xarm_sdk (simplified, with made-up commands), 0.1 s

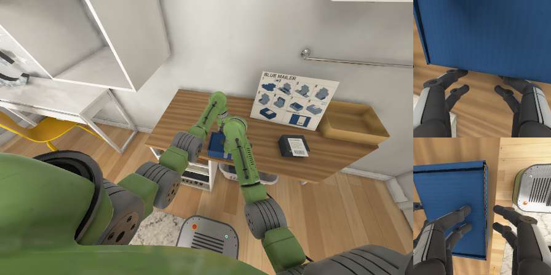R 498 -40 72, 15 1 -99, -99 -2 -15, 40, tips 19 -28 146, 18 28 147, -18 28 146, -18 -29 146. L 652 -20 48, 0 -34 -94, -2 94 -34, 51, tips 19 33 146, 18 -34 147, -18 -33 147, -18 33 147. Base. Camera 105 -31 728, 57 17 -81, 24 -97 -3
right.set_servo_cartesian([497.7, -40.4, 72.2, -171.2, 0.2, -88.7])
right.set_gripper_position(268)
right.move_thumb(18.6, -27.5, 146.4)
right.move_index(18.4, 28.2, 147.0)
right.move_middle(-18.4, 27.8, 146.3)
right.move_ring(-18.4, -29.1, 146.1)
left.set_servo_cartesian([652.4, -20.4, 47.9, -160.0, -0.2, -179.0])
left.set_gripper_position(342)
left.move_thumb(18.9, 32.9, 146.3)
left.move_index(18.4, -33.7, 146.9)
left.move_middle(-18.4, -32.8, 146.8)
left.move_ring(-18.4, 32.8, 146.9)
base.move(0.0, 0.0, 0.0)

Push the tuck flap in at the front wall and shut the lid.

right.set_servo_cartesian([496.3, -39.9, 66.4, -171.7, -0.1, -88.6])
right.move_index(18.4, 28.3, 147.0)
right.move_middle(-18.4, 28.0, 146.2)
right.move_ring(-18.4, -24.2, 146.1)
left.set_servo_cartesian([652.4, -20.3, 47.7, -159.9, -0.2, -178.9])
left.set_gripper_position(338)
left.move_thumb(18.6, 32.5, 146.9)
left.move_index(18.4, -33.6, 147.0)
left.move_middle(-18.4, -33.1, 146.9)
left.move_ring(-18.4, 32.9, 146.9)
base.move(0.1, 0.0, 0.0)
